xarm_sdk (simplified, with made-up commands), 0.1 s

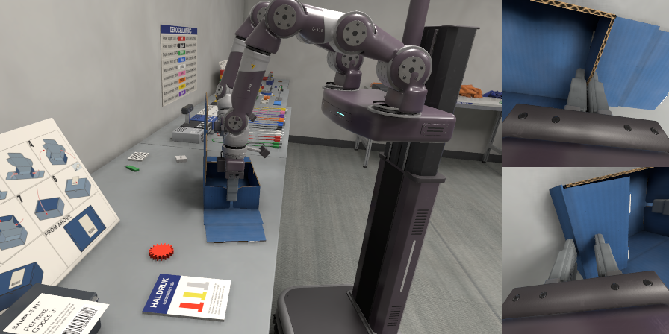R 462 -105 89, -1 46 -89, 0 89 46, 30. L 463 123 45, 1 0 -100, -1 100 0, 6. Base. Camera 546 1007 478, -14 -92 -36, -99 12 6
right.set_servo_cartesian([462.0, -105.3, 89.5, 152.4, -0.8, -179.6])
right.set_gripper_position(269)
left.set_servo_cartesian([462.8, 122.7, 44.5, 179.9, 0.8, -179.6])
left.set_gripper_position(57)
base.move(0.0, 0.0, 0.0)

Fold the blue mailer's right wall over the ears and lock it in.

right.set_servo_cartesian([456.8, -102.7, 77.2, 159.6, -5.2, -179.5])
right.set_gripper_position(268)
left.set_servo_cartesian([460.9, 124.5, 36.9, 179.9, 0.3, -179.6])
left.set_gripper_position(3)
base.move(0.1, 0.0, 0.0)
